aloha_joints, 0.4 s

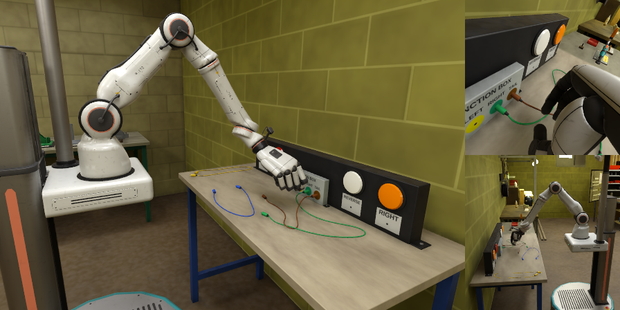R joints 3 36 111 -101 39 149, 692 -151 58, 33 0 -94, 25 -96 9, 9, tips 24 45 155, 25 89 157, 9 61 105, -14 57 94, -31 56 85. Torso joints 526. Base. Camera 23 -972 452, 44 87 -24, 89 -45 1
[0.058, 0.634, 1.946, -1.764, 0.685, 2.595, 0.07, 0.024, 0.045, 0.155, 0.025, 0.089, 0.157, 0.009, 0.061, 0.105, -0.014, 0.057, 0.094, -0.031, 0.056, 0.085, 0.526, 0.000, 0.000, 0.000]

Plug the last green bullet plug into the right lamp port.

[0.193, 0.555, 2.014, -1.786, 0.380, 2.438, 0.07, 0.024, 0.045, 0.155, 0.025, 0.089, 0.157, 0.008, 0.061, 0.105, -0.014, 0.057, 0.093, -0.030, 0.056, 0.084, 0.526, 0.000, 0.000, 0.000]
